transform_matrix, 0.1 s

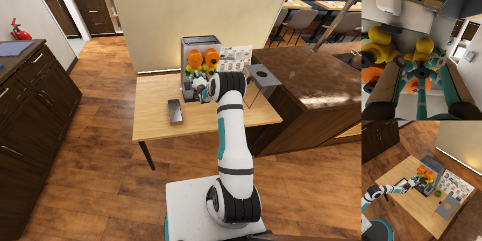R 890 -73 235, 100 1 0, -1 75 66, 27, tips 0 -20 145, 20 -7 145, 13 18 145, -12 18 145, -20 -6 145. Base. Head -9 52. Camera 18 175 823, 61 -9 -78, -15 -99 0
matrix: -0.002 -0.006 1.000 0.890 0.664 0.748 0.005 -0.073 -0.748 0.664 0.002 0.235; gripper: 0.027; thumb: 0.000 -0.020 0.145; index: 0.020 -0.007 0.145; middle: 0.013 0.018 0.145; ring: -0.012 0.018 0.145; little: -0.020 -0.006 0.145
base: 0.000 0.000 0.000
head: -0.150 0.900

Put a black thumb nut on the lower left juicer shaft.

matrix: -0.005 -0.001 1.000 0.891 0.920 0.392 0.005 -0.073 -0.392 0.920 -0.001 0.235; gripper: 0.012; thumb: 0.000 -0.001 0.133; index: -0.009 0.007 0.123; middle: -0.003 -0.008 0.126; ring: 0.004 -0.011 0.121; little: 0.008 0.007 0.124
